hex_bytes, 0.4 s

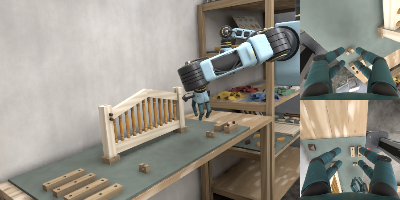R 424 168 1610, 1 100 -1, 69 -2 -72, 40, tips 18 -28 131, 19 28 131, -19 28 131, -19 -28 130. L 223 339 1345, 7 95 29, -28 -26 92, 25, tips 19 21 131, 19 -20 131, -19 -20 131, -19 20 131. Base. Camera 485, -1 18 98, 100 8 0

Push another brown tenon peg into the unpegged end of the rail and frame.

805800801800800800A368008008008008008008008008008008008004218E195F87D5D1542C7B800800800800800800800800800800800800800800800
